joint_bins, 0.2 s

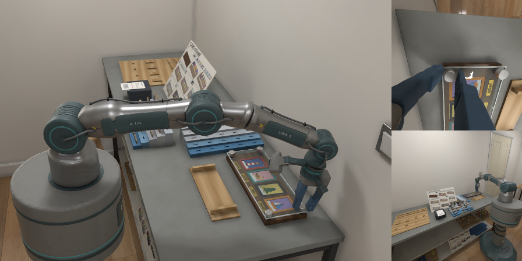R joints 9 74 36 0 78 -92, 755 -111 47, -15 3 -99, -98 12 15, 29. Torso joints 194. Base. Camera 248 -1109 974, 13 84 -52, 99 -13 3

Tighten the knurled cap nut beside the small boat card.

126 128 130 118 123 58 1 128 128 128 128
